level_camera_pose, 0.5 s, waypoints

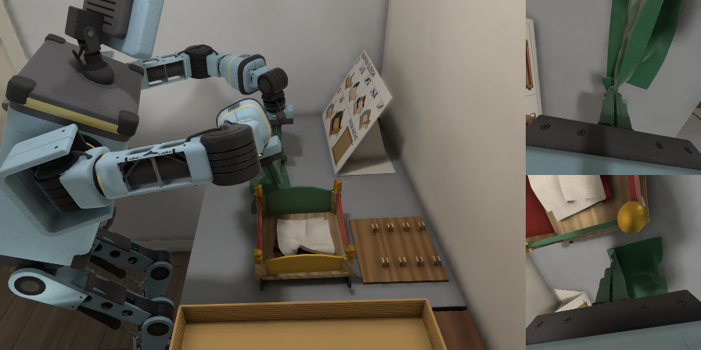R -12 667 912, 34 94 -1, -94 34 2, 2. L 0 679 1141, 2 100 -1, -100 2 2, 2. Base. Camera 1527, -4 58 81, 100 7 0
R497667478534594499406534502002 L500670535502600499400502502002 B500500500

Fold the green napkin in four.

R508664478526597499404526502000 L509667536506600500400506502001
